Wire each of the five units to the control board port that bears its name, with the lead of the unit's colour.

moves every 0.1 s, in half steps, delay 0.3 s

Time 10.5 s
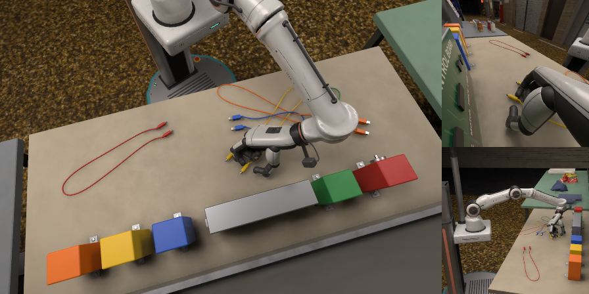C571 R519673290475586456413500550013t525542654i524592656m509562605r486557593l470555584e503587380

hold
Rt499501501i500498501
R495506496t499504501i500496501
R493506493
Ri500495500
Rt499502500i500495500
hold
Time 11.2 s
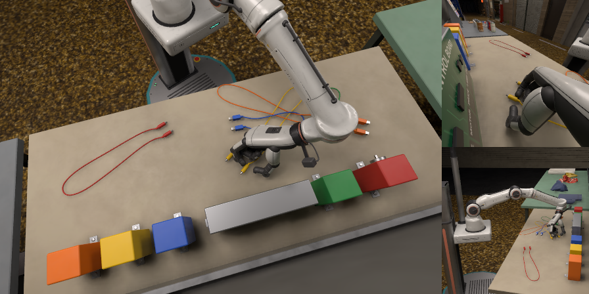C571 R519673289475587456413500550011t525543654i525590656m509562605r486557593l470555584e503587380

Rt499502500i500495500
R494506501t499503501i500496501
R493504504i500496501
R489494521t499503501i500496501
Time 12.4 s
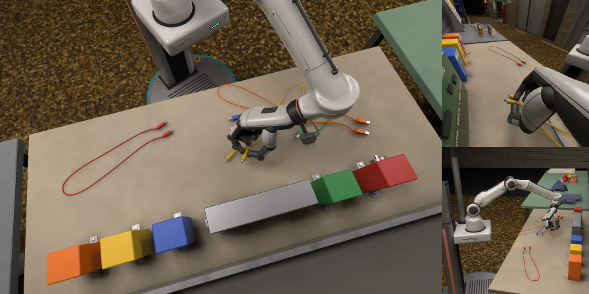C571 R513655298478586455410500544000t524551654i526577656m509562602r486557591l470556582e496561390

R397482474499480503500m500500496r500501496l500501497
R397488474499478503500i505476484m500500496r500501496l500501497
R395492475500476500500
R395494475500476500500m500501496r499501496l500501497
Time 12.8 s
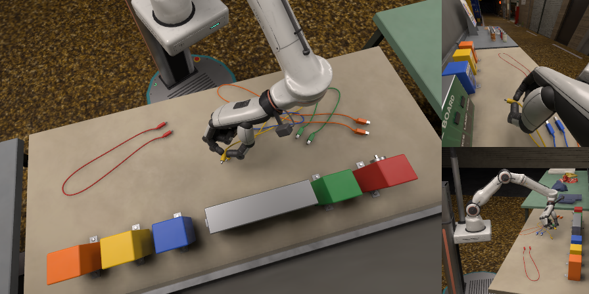C571 R494647293485587453405501531000t525551654i526577656m509562596r486558586l470557577e483548394

R395496475498476501500
R395498475498476501500
R397498474500476500500m500501498r500502499l500501499
R399498473498476501500
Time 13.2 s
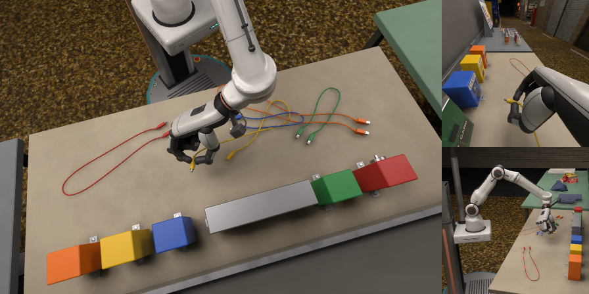C571 R472646286494587451401500512000t525551654i527577657m509562591r486559581l469558574e470539399

R397500474498478501500
R395504475499480503500
R396506473498480501500
R403518476498482501500
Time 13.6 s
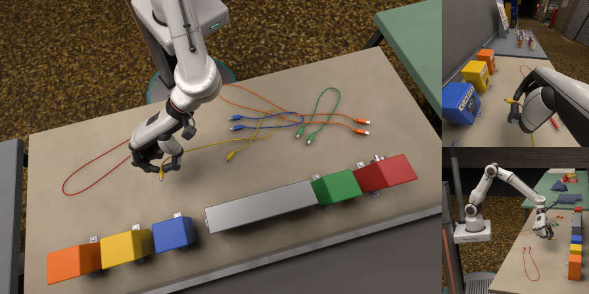C571 R453647281503587450400501496000t525551654i527577657m509563589r486560580l469559573e461536402

R411530478498486501500
R449546478498490501500
R485552476498492501500
R506538472
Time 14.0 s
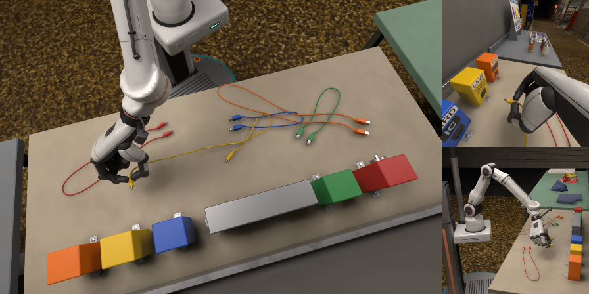C571 R429650275511587452402501479000t525551654i527577657m509564589r486560580l469559573e449536400

R508518471
R506504482
Rt503525486i504477485r499501499
R500496500t502521489i503481488m500501498r499502498l500501498
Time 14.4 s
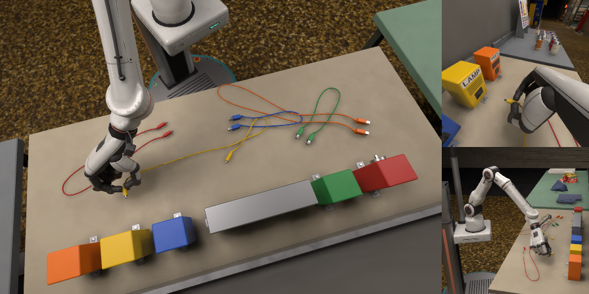C571 R425660269514587452404501474000t525551654i527577657m509564589r486560580l469559573e448541392

Rt502517491i503485491m500501497r499501497
Rt501512494i501489494m500501498r500502498
Rm500500501r500501500
Rt503512494r500500501l501499501
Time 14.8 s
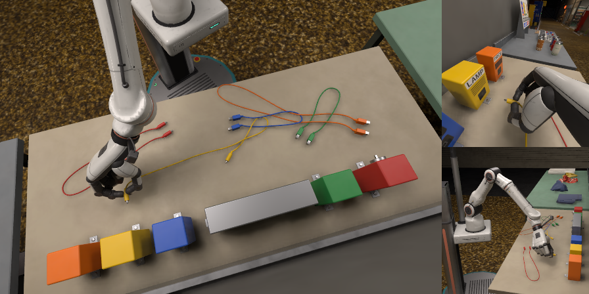C571 R426660267513587452403500474000t525551655i527577657m509564588r485561579l469560572e448542391

hold
hold
R503504489503498501500
R505510474506498501500
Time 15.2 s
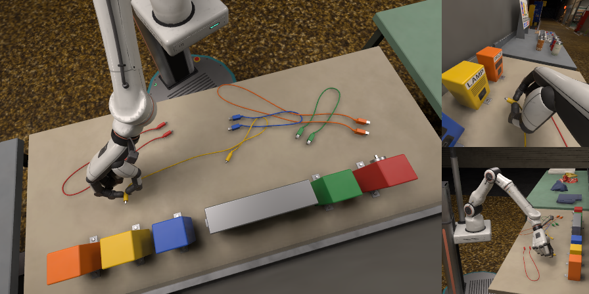C571 R426660267513587452403500474000t523552655i526577657m509564588r486562578l468560571e448542391

R508516455509496504500
R510516447513494506500
R512510448512496504500m500500501
R511502458506498501500t503515492i503486492l501500501
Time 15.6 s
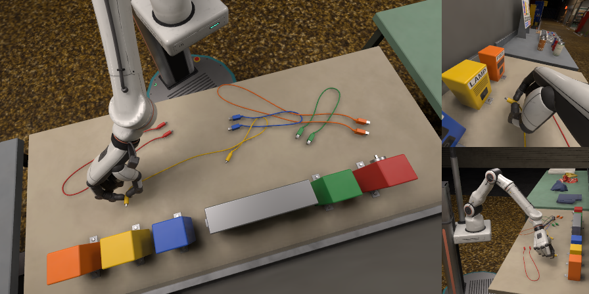C571 R426662263513588455404500473000t524551655i526577657m509564588r486561579l468559571e449546386

R509496469503498501500t504518491i504484490
R506496480t504520489i504481488
R504496491t505523487i505479486
Rt504519490i504482489m500500499l500500499
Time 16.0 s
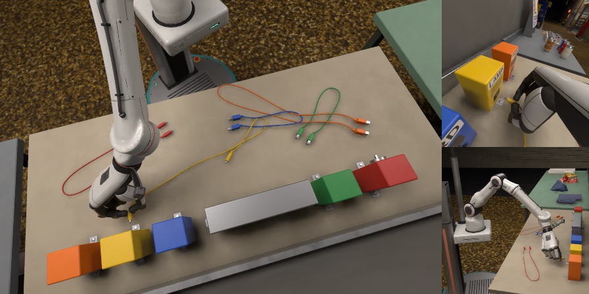C571 R429665253512592462405500470000t524552654i526577657m509564589r486562579l469559572e450554379

Rt503515493i503486492m500500498r500501498l500501499
Rt503512494i503489494m500500499r500501499
Ri502489494l501500500
Rm500500501r500499501
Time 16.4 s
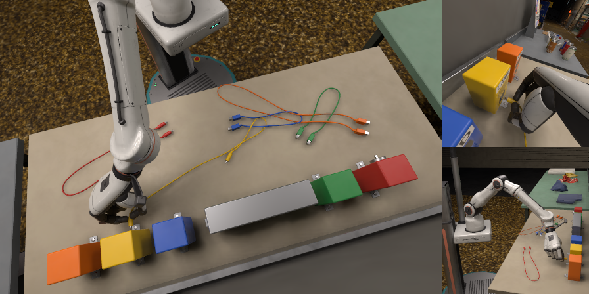C571 R429665250512592463405500470000t524552654i526577657m509564588r486562579l468559572e450555378

hold
hold
R502496503
hold
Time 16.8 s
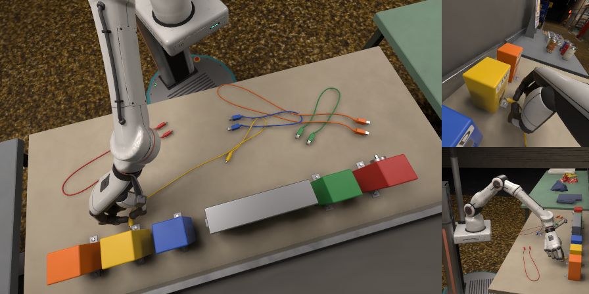C571 R429665250512592462405500470000t524552654i526577657m509564588r486562579l468560571e450555378

hold
R499498503
hold
hold
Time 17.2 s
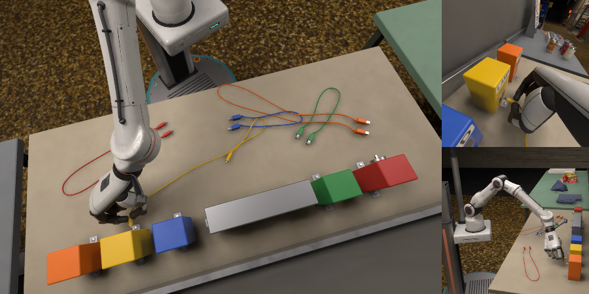C571 R429664251512592462405500470000t524552654i526577657m509564588r486561579l469560571e450555378

R501496497
R502496492500498500500
R502498492
R502498492
R502496492
R503496493
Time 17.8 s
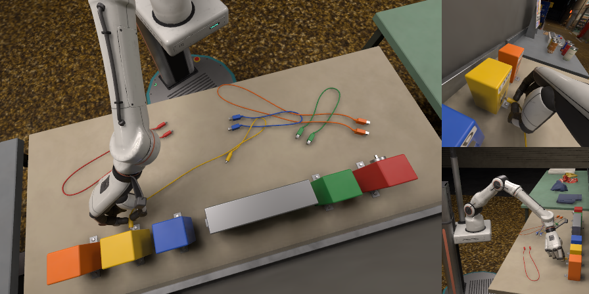C571 R430664249512592463405500469000t524552654i526577657m509564588r486561579l469560571e450555378

Rt503515493i503486492m500500501l501500501
R503496498t504518491i504484490
Rt504520489i504481488
R503496501t505523487i505479486
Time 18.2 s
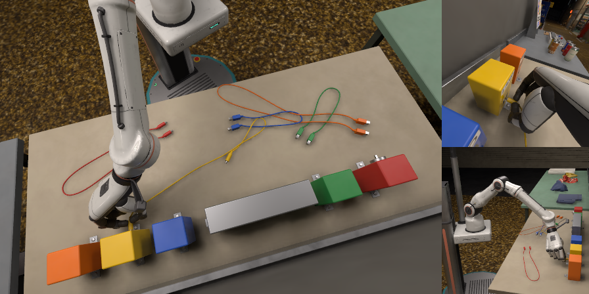C571 R430664248512592463405500469000t524552654i526577657m509564588r486561579l469560571e450557377

Rt505526484i505476483
R503494501498504501500
R504492500498510501500t505526485
R506492494498510501500i505475483
R506490487498510501500
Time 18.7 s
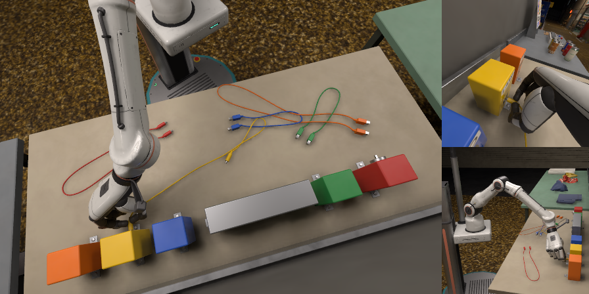C571 R430664247512592462405500470000t524552654i526577657m509564589r486561579l469560572e450557376

R508490483499510498500
R508492483499508498500
hold
R504492491
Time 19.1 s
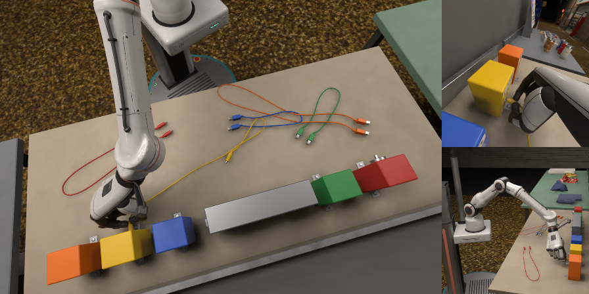C571 R430664247509592461403500477000t522552654i526578657m509564589r486561579l469560572e452559375

hold
hold
hold
R502496496498496501500
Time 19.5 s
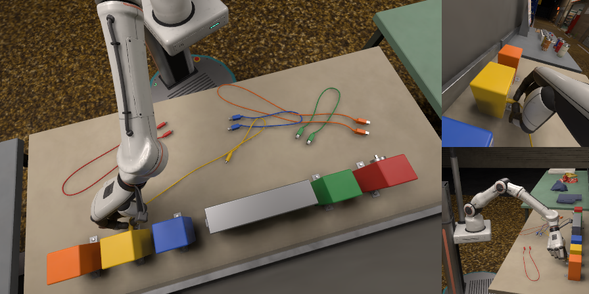C571 R431664246508592461402500481000t522552654i526578657m509564589r486561579l469560572e452560374

R501496502498494501500
R500496504500494500500
R499496506500494500500
hold
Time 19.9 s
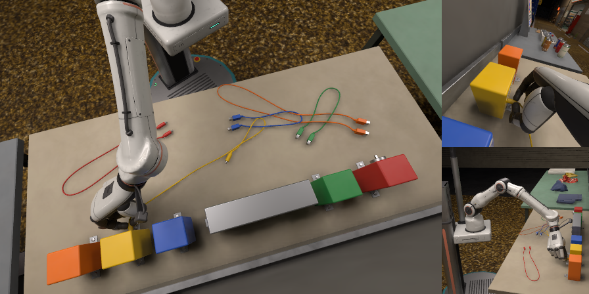C571 R430664246508592461402500479000t522552654i526578657m509564589r486561579l469560572e452559374

R499496506t505524487i505477484
Rt504522488i504479486m500500499
Rt504517491i504483489r499501499l500500499
Rt502514493i502486492
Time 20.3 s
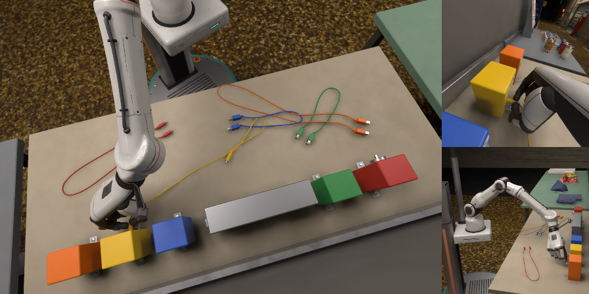C571 R430664246510592461403500476000t523552654i526577657m509564589r486561579l469560572e452558375

Rt501505498i501495498m500500501r500500499l501500500
Rt500499500i500501500m500500501r501499501l501500501
Rt500499500
Rt500498500i500502500
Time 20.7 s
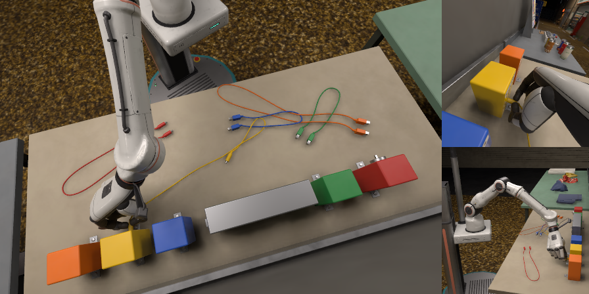C571 R430664246510592461403500476000t523552655i526577657m509564588r485562579l468560571e451558375

Rt500498500i500503500
Rt500494499i499508499m500499502r500499502l500499502
R501498502t500488501i498512499m500499508r499500505l500500504
Rt501491499m500499508r499498505l500499505
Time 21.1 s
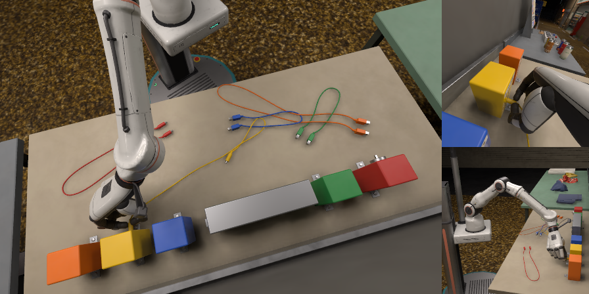C571 R430664246510592461403500476001t523550655i526580658m509564589r486561580l469560572e451558375

Rt501497500m500500509r500495506l501497508
Rm499499508r500497506
Rm499499507r500498505l501499503
R499494503l501500502
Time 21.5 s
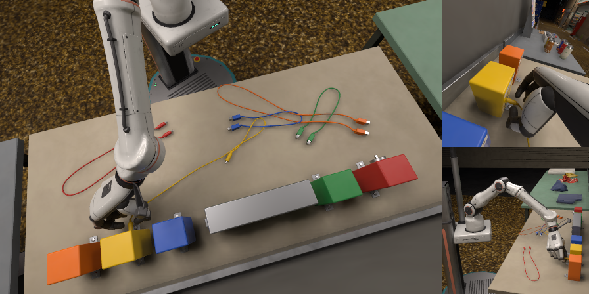C571 R430664246510592461403500476016t524540655i524591657m509563597r486559585l468559577e451558375

R499478506m500500502r500500503l501500502
R497458511
R494440528m500500501r500501502l500499502
R490438544r500501502
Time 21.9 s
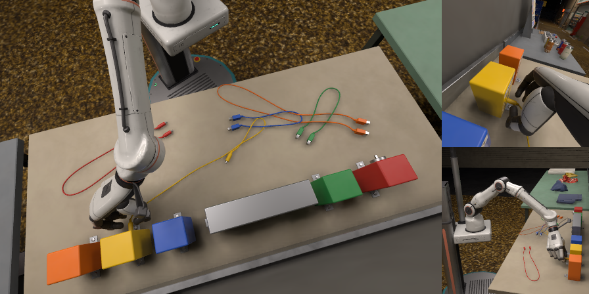C571 R430662247510592461403500476014t524541655i524592657m509562604r486556591l470556583e451557376

R486454553
R487478555
R489494547
R492496536
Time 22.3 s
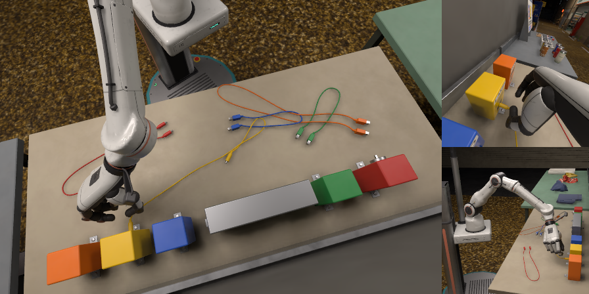C571 R428650255509591461403500476014t524541655i524592657m509561605r486557594l469555585e450547385

R495498519
hold
R499500503
hold
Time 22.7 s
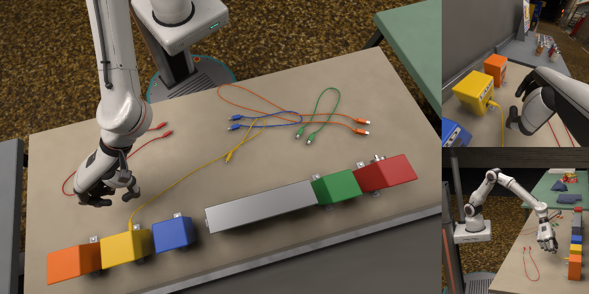C571 R426649262510591461403500476014t524541655i524592657m509561605r486557594l469555585e450543390

hold
B501504500
B503512500
B506521500
B509530501
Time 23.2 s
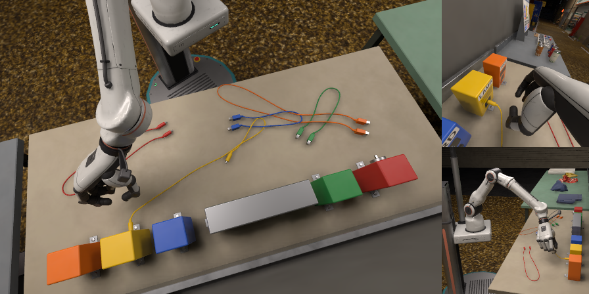C571 R426650262510592461403500476014t524541655i524592657m509561605r486557594l469555585e450543390

B511537501
B513543500
B515550500
B516555501
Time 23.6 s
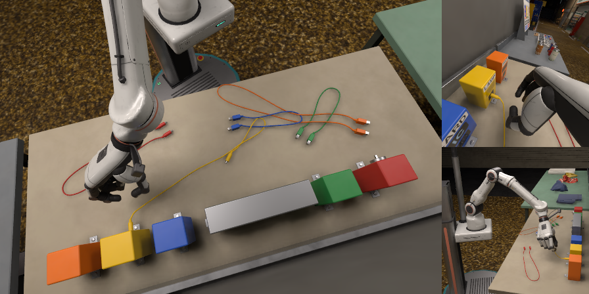C571 R437650266510592461403500475014t524541655i524592657m509561605r486557594l469555585e462543395

B518560501
B518562501
B519564501
B519565501
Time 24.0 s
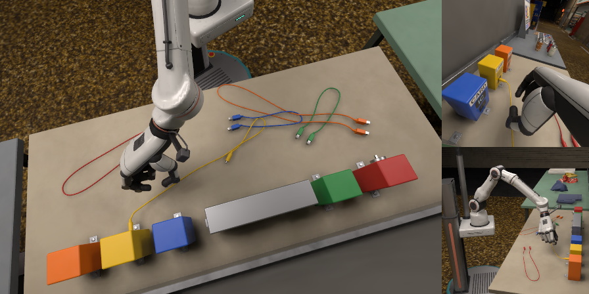C571 R456650272510592461403500475014t524541655i524592657m509561605r486557594l469555585e479543401

B519566501
B519564501
B518562501
B517558501
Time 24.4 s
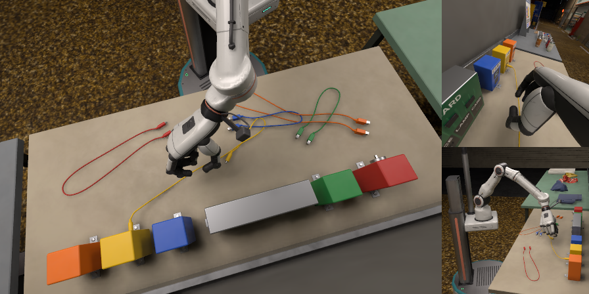C571 R484650282510592461403500475014t524541655i524592657m509561605r486557594l469555585e507543410

B515553501
B514547501
B512541500
B510534500
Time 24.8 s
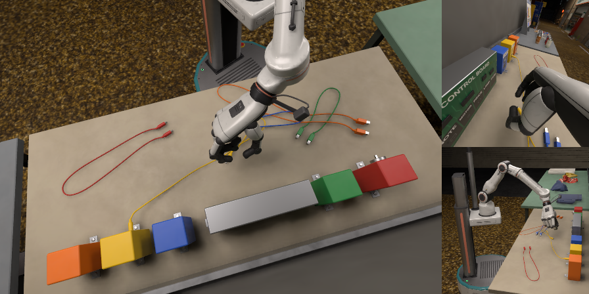C571 R515650293510592461403500475014t524541655i524592657m509561605r486557594l469555585e540543422

B508526501
B506518501
B503510500
hold
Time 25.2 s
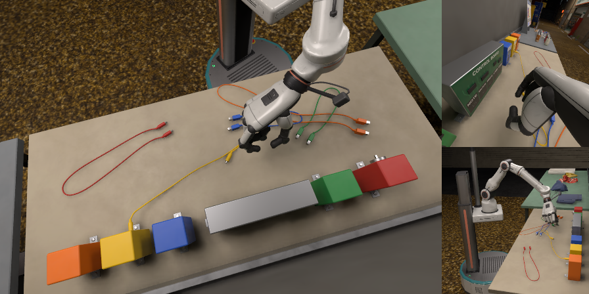C571 R532650299510592461403499475014t524541655i524592657m509561605r486557594l469555585e555543428

hold
hold
hold
hold
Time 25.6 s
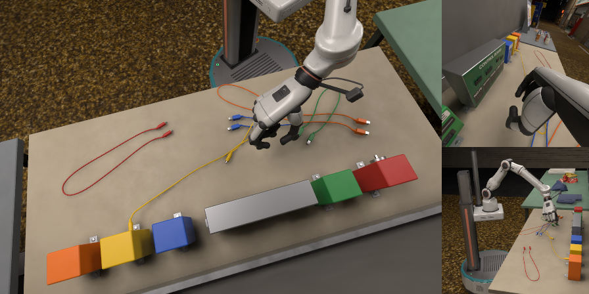C571 R536650301510592461403500475014t524541655i524592657m509561605r486557594l469555585e558543429

hold
R515490509498508501500
R533480519498516501500
R551470529496524500500
R562466535496530500500
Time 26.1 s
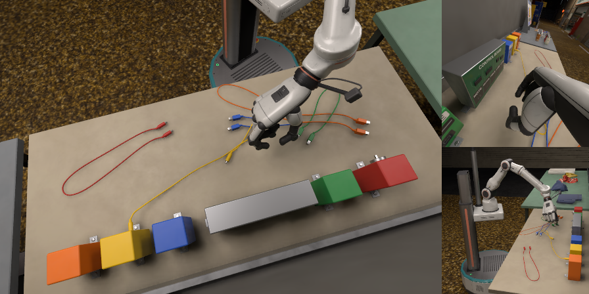C571 R536650301510592461403500475014t524541655i524592657m509561605r486557594l469555585e559543429

R567468536496532500500
R570476537497532502500
R573490537497532502500
R573506537496534500500
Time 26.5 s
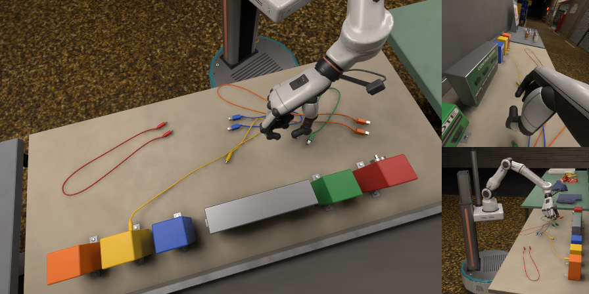C571 R545644306503590457400499491014t524541655i524592657m509561605r486557594l469555585e564541431

R569522535496534500500
R566534534497532499500
R562544532497532499500
R557546531496532500500
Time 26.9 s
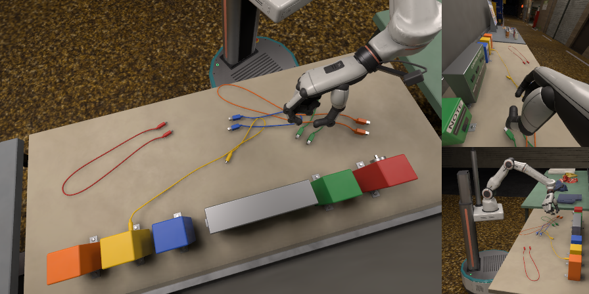C571 R562643314489588455402499520014t524541655i524592657m509561605r486557594l469555585e575545429

R549542526496528500500
R543536523497524499500
R532528518499518498500
R522520512499512498500
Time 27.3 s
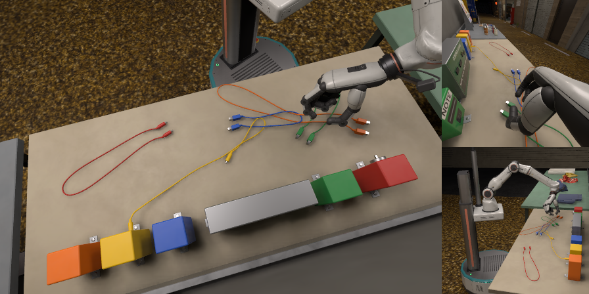C571 R573651320479587456409499541014t524541655i524592657m509561605r486557594l469555585e582552425

R510510508
hold
hold
hold
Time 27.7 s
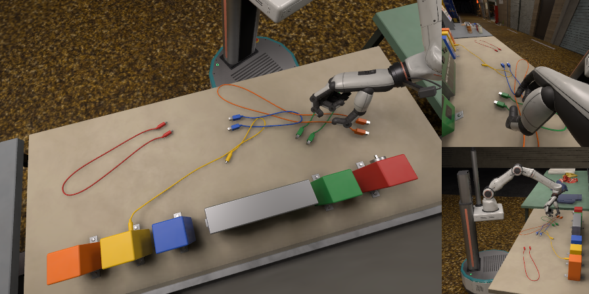C571 R580658324473586458416500554014t524541655i524592657m509561605r486557594l469555585e588559421

hold
hold
R497498499
hold
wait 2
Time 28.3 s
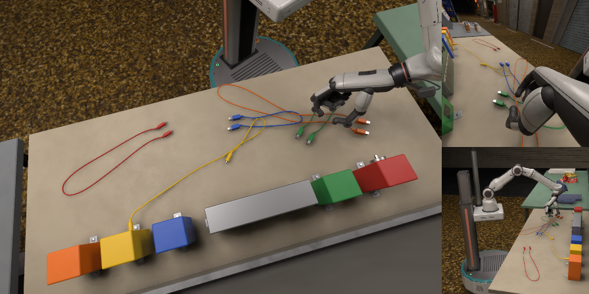C571 R580658324473587458416500554014t524541655i524592657m509561605r486557594l469555585e588559421

Rt509511505i504492502
Rt508516505i503498504
Rt508521501i503500504
Rt505524497i502505505
Rt505525494i502505504
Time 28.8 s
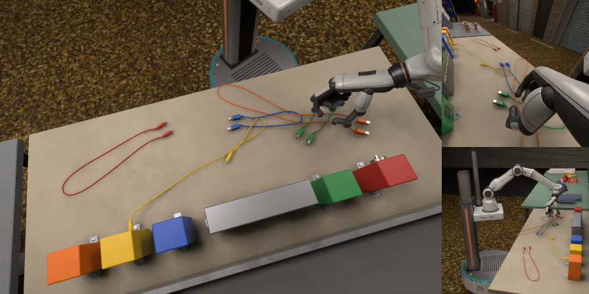C571 R580658324473587458416500554007t529546658i527589658m509562605r486557594l469555585e587559421

Rt504521495i502504504
Rt502512499i501504504
Rt500505501i500503503
Rt500502502i500503503
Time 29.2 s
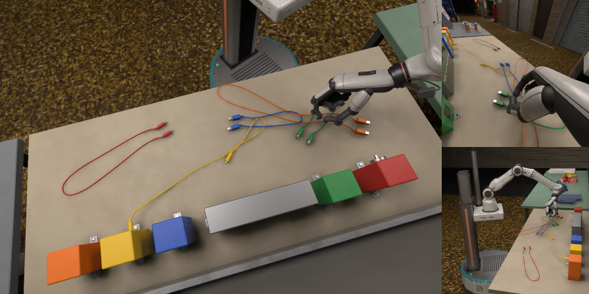C571 R580658324473587458416500554000t536572656i529593664m509562605r486557594l469555585e587559421

Rt500500503i500504503
Ri500504503
Rt500499503i500504503
R500500500501500502500t500499503i500504503
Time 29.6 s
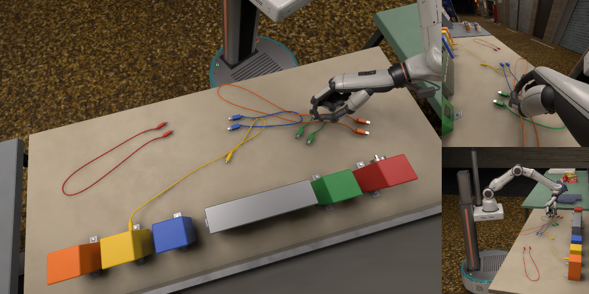C571 R580658324473587458416500554000t537582658i530600669m509562605r486557594l469555585e587559421

R504502491504500507500t500499503i500504503
R508508479508500514500t500498503i500505503
R510514470512502519500i500505502
R510518470515500524500t500498502i500506502
R506520472516500526500i500506502
